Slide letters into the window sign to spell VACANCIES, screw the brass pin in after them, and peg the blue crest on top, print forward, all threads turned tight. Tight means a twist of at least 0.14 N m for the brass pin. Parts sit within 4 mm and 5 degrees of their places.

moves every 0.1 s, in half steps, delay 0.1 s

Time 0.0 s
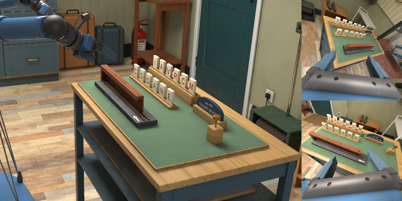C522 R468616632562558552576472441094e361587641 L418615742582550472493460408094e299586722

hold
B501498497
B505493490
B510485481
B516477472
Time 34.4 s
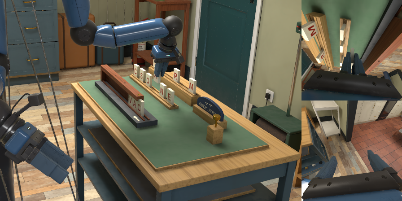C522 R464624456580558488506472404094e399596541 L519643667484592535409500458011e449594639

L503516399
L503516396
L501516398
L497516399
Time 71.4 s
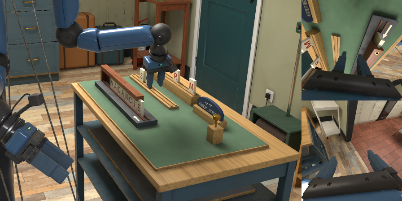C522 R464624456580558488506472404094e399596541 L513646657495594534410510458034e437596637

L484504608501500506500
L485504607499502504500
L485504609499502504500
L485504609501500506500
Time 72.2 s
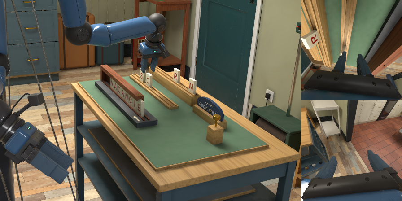C522 R464624456580558488506472404094e399596541 L507648706488594533409503458034e447594646

L489520602499500504500
L492526589
L493528569
L496518536
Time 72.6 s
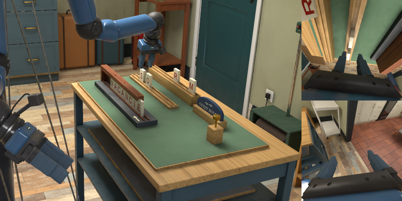C522 R464624456580558488506472404094e399596541 L504652727485594532409500458034e454591656

L500504510
hold
hold
hold
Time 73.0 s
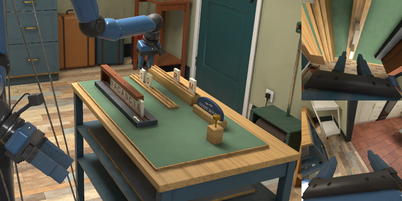C522 R464624456580558488506472404094e399596541 L504654730485594532409500458034e454591657

hold
L502502501
hold
hold
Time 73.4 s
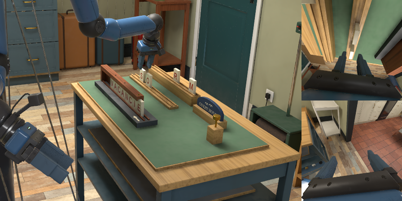C522 R464624456580558488506472404094e399596541 L504654730485594532409500458034e454591657

L501500498
hold
hold
L499520502502500501492
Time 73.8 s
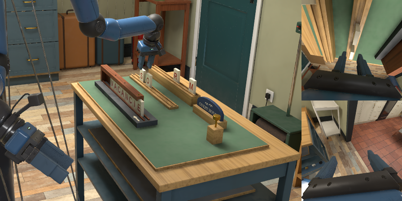C522 R464624456580558488506472404094e399596541 L504654730485594532409500458034e455591657

L499540502
L500544500
L500538500500502500500
L498522499
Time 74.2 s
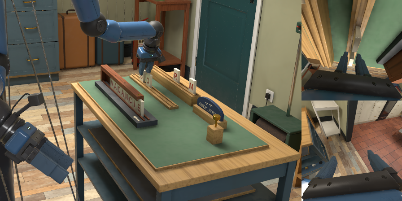C522 R464624456580558488506472404094e399596541 L504663730485593533409500459026e456590658

hold
hold
L500500500500500500474
hold
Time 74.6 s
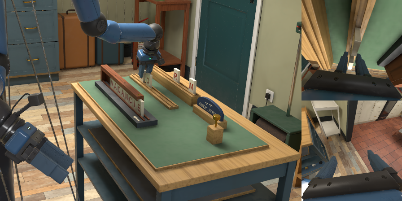C522 R464624456580558488506472404094e399596541 L504664730485593533409500459026e456590658

hold
hold
hold
hold
hold
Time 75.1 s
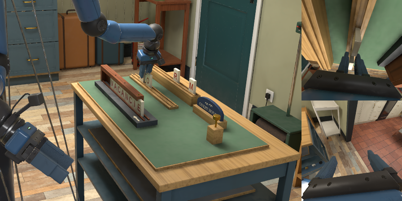C522 R464624456580558488506472404094e399596541 L504664730485593533409500459012e456590658

hold
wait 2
L497468495
L491440482
L470448457
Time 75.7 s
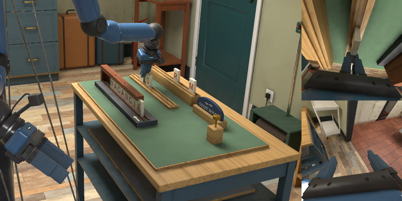C522 R464624457580558488506472404094e399596541 L504659729485593533409500459011e453591656

L453470431
L467484414
L491492404
L510496402
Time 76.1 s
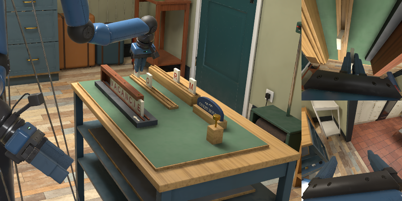C522 R464624456580558488506472404094e399596541 L497653713485593533409500459011e442595644

L523498403
L529498402
L529498402
L527496401
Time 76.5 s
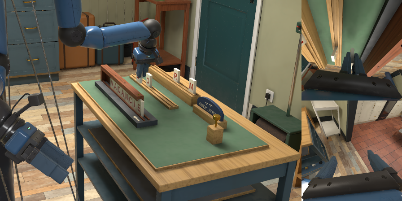C522 R464624456580558488506472404094e399596541 L502652691485593533409500459011e438596639

L527496401
L529496402
L529496402
L529496402498498499500
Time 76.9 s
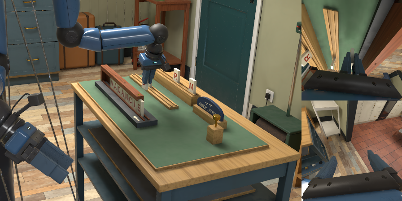C522 R464624456580558488506472404094e399596541 L508651670485593533409500459011e438596638

L529498402
L529498402
L527496401497500500500
L523496400
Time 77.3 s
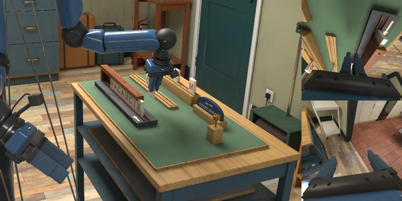C522 R464624456580558488506472404094e399596541 L514651648485593533409501458011e444595635

L514500401
L487506409
L461514424
L454528452
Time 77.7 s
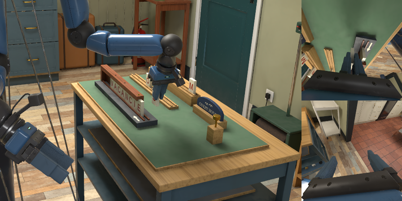C522 R464624456580558488506472404094e399596541 L514651627485593533409500458011e446595632

L461536475
L479524491
L494508498
hold
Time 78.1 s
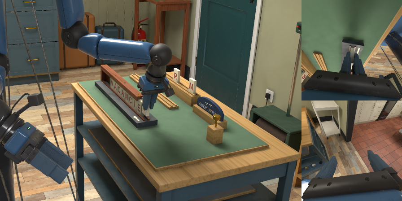C522 R464624456580558488506472404094e399596541 L507657622485593532409500458011e442595633

hold
hold
hold
hold
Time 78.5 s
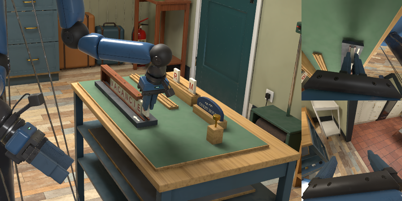C522 R464624456580558488506472404094e399596541 L507657622485594532409500458011e442595633

L500498500
L500498500
hold
hold
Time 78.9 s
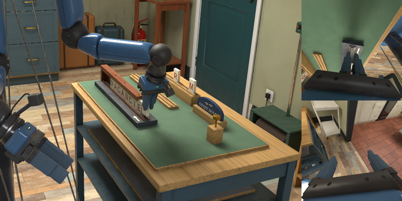C522 R464624456580558488506472404094e399596541 L507657622485594532409500458011e442595633

L498514499
L498526499
L500520500
L500510503
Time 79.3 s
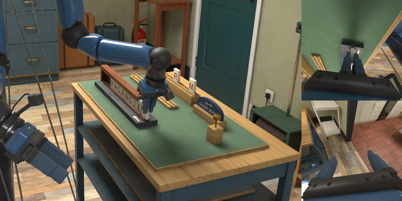C522 R464624456580558488506472404094e399596541 L507660622485593532409500458011e443595633

L498506509
L494504516
L489500520
L485500524
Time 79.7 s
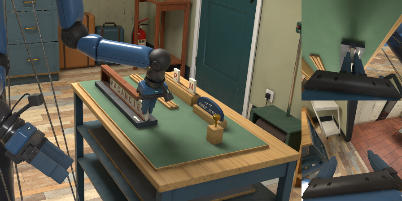C522 R464624456580558488506472404094e399596541 L506661625485594532409500458011e441595634

L481500536
L480500543500500500517
L487500528
hold
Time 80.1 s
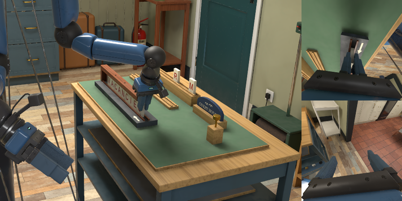C522 R464624456580558488506472404094e399596541 L503662632485594532409500458011e435596636

L500500500
hold
hold
hold
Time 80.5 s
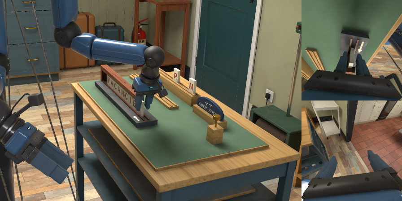C522 R464624456580558488506472404094e399596541 L503662632485594532409500458028e435596636

hold
L507504485509500505500
L514510470521500509500
L517510476525500513503
L516510490526500516500
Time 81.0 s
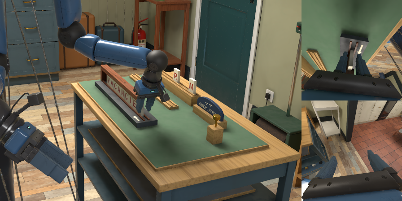C522 R464624457580558488506472404094e399596541 L504663628481589542409500458028e445595632

L514508499527500517500
L512508505526500519500
L505504512521502515500
L500502518517502511500
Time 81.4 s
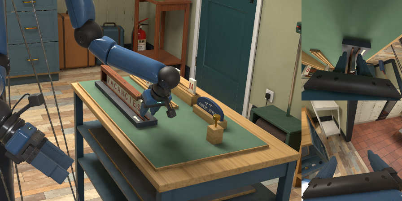C522 R464624456580558488506472404094e399596541 L507665628471577557409496458031e456592626

L494502523
L488502527502500501500
L486500530
L486500530500500500500
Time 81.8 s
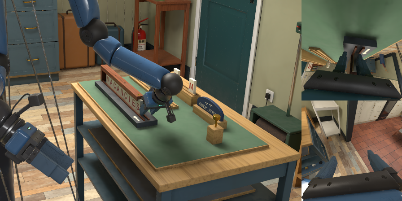C522 R464624456580558488506472404094e399596541 L506666634467571563409495459031e457592626

L486500530
L486500527
L492500516
hold
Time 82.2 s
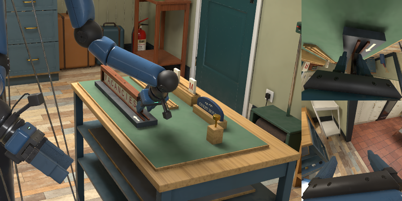C522 R464624456580558488506472404094e399596541 L503666640467571563409495458031e453593629

hold
hold
hold
L513496472498500499500
L528490448495498496509
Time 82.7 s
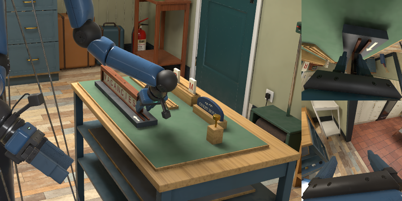C522 R464624456580558488506472404094e399596541 L503666639467571563409495458031e455593628

L544472443487496484500
L556454448479494472500
L563446451474490468500
L571448452473488470500
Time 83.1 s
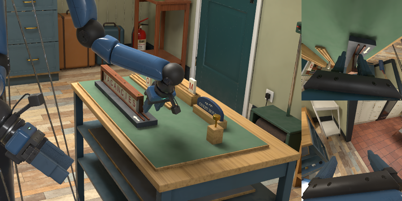C522 R464624456580558488506472404094e399596541 L514658627477582553411503455040e456592627

L578456453473484473500
L582466451474482478500
L589474449473482483500
L590480450473480486500
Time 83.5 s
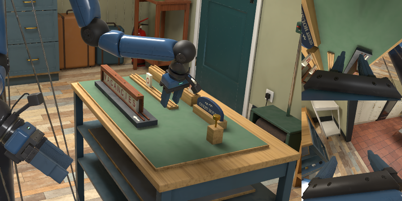C522 R464624456580558488506472404094e399596541 L532649616488594532418509443040e466589625

L587480450475480487500
L587478450475480487500
L587482450475480487500
L586488452476482488500
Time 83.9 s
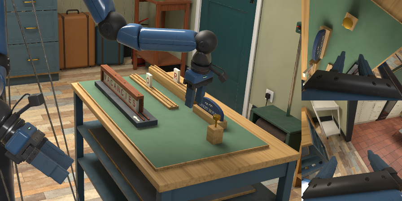C522 R464624456580558488506472404094e399596541 L552645604495599511429504429040e481580622

L570506459482488490500
L548522470489494494500
L523520485
hold
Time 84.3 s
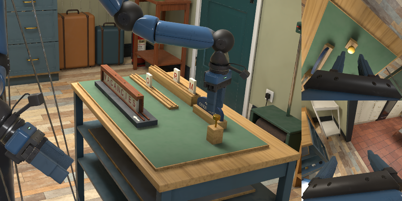C522 R464624456580558488506472404094e399596541 L565647596499600500435499424040e491572619

L497500500
hold
L500502500500500500496
L502514501
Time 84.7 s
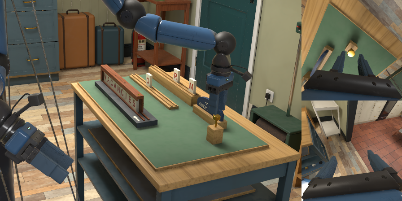C522 R464624456580558488506472404094e399596541 L565647596500600500435500424040e491572619

L502526501
L500532503501500498500
L502528501
L500514500
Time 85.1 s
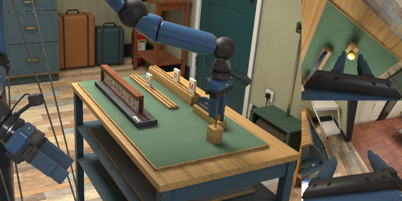C522 R464624456580558488506472404094e399596541 L566653597500600500435500424036e493571619

hold
hold
L499500502500500500464
hold
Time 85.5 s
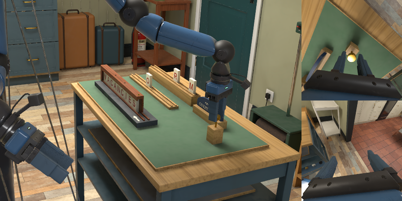C522 R464624456580558488506472404094e399596541 L566654597500600500435500424036e493570619

L500500500
hold
hold
hold
hold
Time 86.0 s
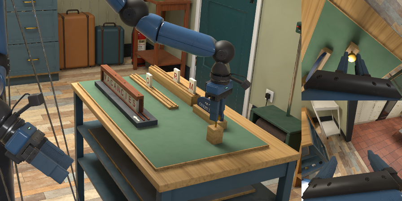C522 R464624456580558488506472404094e399596541 L566654597500600500435500424024e493570619

hold
L500470500
L500440500
L497432500
L496440502498500499500
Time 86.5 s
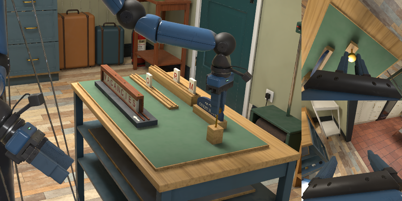C522 R464624456580558488506472404094e399596541 L566644597501600500435501424024e490574620

L491452505498498496500
L480466512498496493500
L454482527498490493500
L432492542498484496500
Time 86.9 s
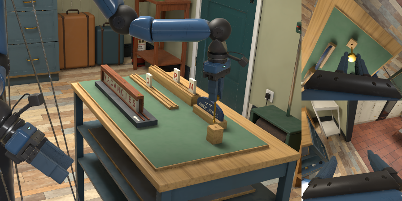C522 R464624456580558488506472404094e399596541 L560636600505600499438502421024e480581623

L418494552498480496500
L416490555498478499500
L414490554499478502500
L416490552499478502500
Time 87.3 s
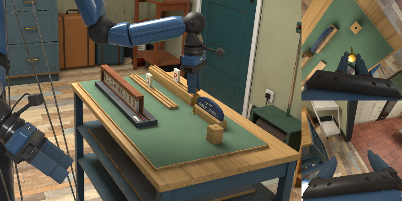C522 R464624456580558488506472404094e399596541 L542634611508600498452502412024e461591630

L416490552502478501500
L414488554502480501500
L413490553500482503500
L413490553500484503500
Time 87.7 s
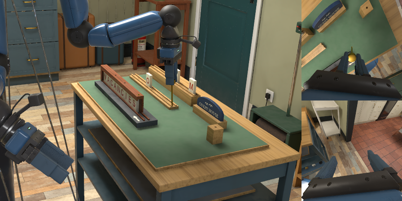C522 R464624456580558488506472404094e399596541 L523631623507600499466502406024e443595635

L413490550502486501500
L412492547502486501500
L412492547500488503500
L414492548500488503500
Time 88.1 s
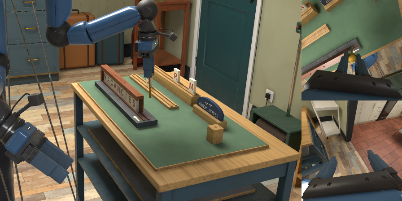C522 R464624456580558488506472404094e399596541 L503629634507600500476501403024e423595637

L424492542502490501500
L442494530502494501500
L469498516
L491500505
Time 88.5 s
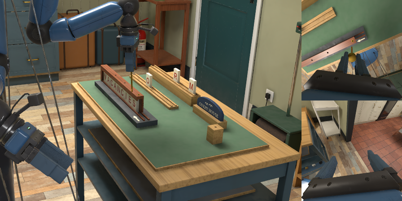C522 R464624456580558488506472404094e399596541 L490628641506600501481502402024e411593636

hold
L503500500500498500500
hold
hold
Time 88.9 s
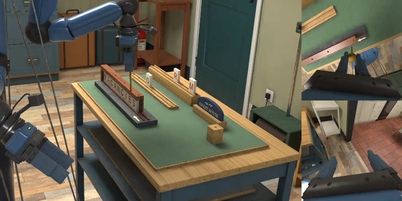C522 R464624456580558488506472404094e399596541 L490628641506600501482502402024e411593636

L518500497
L535500492
L538502492
L529504493
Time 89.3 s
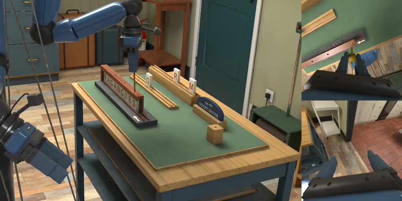C522 R464624456580558488506472404094e399596541 L496628640506600501482502402024e417595636

L515508497
L503510500
L497512500
L499514502500508500500
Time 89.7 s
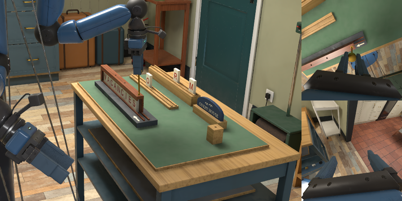C522 R464624456580558488506472404094e399596541 L498631639506600501482502402024e418595636

L502516501502548501500
L503514500503588500500
L503510500503604500500
L500506500503600500500
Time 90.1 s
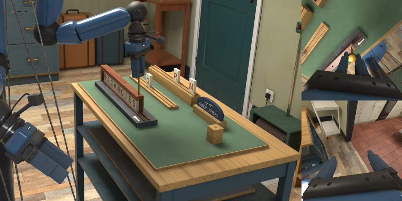C522 R464624456580558488506472404094e399596541 L498634639505600499432503427024e418595636

L500502500503562500500
hold
L500498500500502500500
hold
